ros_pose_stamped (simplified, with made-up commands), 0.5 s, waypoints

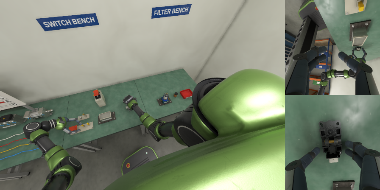R 587 -161 826, -2 0 -100, -99 14 2, 63, tips 0 -41 146, 12 39 146, -12 39 146. L 534 276 987, -38 -60 -71, 84 -54 0, 29, tips 0 24 145, 12 -23 146, -12 -23 146. Base. Camera 97 -36 1732, 49 -29 -82, -51 -86 0
right_pose: {position: {x: 0.5869, y: -0.1606, z: 0.8263}, orientation: {x: 0.656, y: -0.754, z: -0.006, w: 0.005}}
right_gripper: {position: 0.0631}
right_thumb: {thumb_x: 0.0000, thumb_y: -0.0407, thumb_z: 0.1458}
right_index: {index_x: 0.0115, index_y: 0.0395, index_z: 0.1464}
right_middle: {middle_x: -0.0115, middle_y: 0.0395, middle_z: 0.1464}
left_pose: {position: {x: 0.5341, y: 0.2763, z: 0.9866}, orientation: {x: 0.810, y: 0.445, z: -0.336, w: 0.184}}
left_gripper: {position: 0.0291}
left_thumb: {thumb_x: 0.0000, thumb_y: 0.0236, thumb_z: 0.1455}
left_index: {index_x: 0.0115, index_y: -0.0226, index_z: 0.1465}
left_middle: {middle_x: -0.0115, middle_y: -0.0226, middle_z: 0.1465}
base: {forward: 0.0000, left: 0.0000, turn_left: 0.000}

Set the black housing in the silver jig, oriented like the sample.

right_pose: {position: {x: 0.5866, y: -0.1598, z: 0.8215}, orientation: {x: 0.656, y: -0.754, z: -0.006, w: 0.004}}
right_gripper: {position: 0.0643}
right_thumb: {thumb_x: 0.0000, thumb_y: -0.0403, thumb_z: 0.1456}
right_index: {index_x: 0.0115, index_y: 0.0404, index_z: 0.1466}
right_middle: {middle_x: -0.0115, middle_y: 0.0404, middle_z: 0.1466}
left_pose: {position: {x: 0.5336, y: 0.2765, z: 0.9861}, orientation: {x: 0.810, y: 0.445, z: -0.336, w: 0.184}}
left_gripper: {position: 0.0296}
left_thumb: {thumb_x: 0.0000, thumb_y: 0.0242, thumb_z: 0.1445}
left_index: {index_x: 0.0115, index_y: -0.0239, index_z: 0.1460}
left_middle: {middle_x: -0.0115, middle_y: -0.0239, middle_z: 0.1460}
base: {forward: 0.0003, left: 0.0005, turn_left: 0.000}
